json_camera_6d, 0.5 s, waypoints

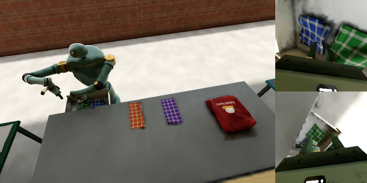R -750 50 1287, 3 62 78, -85 -39 34, 59. L -533 131 1496, 51 48 72, -85 43 31, 29. Base. Camera 1955, -4 -62 -78
{"right": {"position": [-0.750, 0.050, 1.287], "rotation": [-0.521, 0.679, -0.517, -0.853, -0.394, 0.343], "gripper": 0.059}, "left": {"position": [-0.533, 0.131, 1.496], "rotation": [0.158, 0.767, -0.622, -0.848, 0.428, 0.313], "gripper": 0.029}, "base": [0.000, 0.000, 0.000]}

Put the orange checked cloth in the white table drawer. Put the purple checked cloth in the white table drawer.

{"right": {"position": [-0.750, 0.049, 1.287], "rotation": [-0.521, 0.679, -0.517, -0.853, -0.394, 0.343], "gripper": 0.059}, "left": {"position": [-0.529, 0.083, 1.436], "rotation": [0.166, 0.767, -0.619, -0.941, 0.312, 0.134], "gripper": 0.042}, "base": [0.000, 0.000, 0.000]}
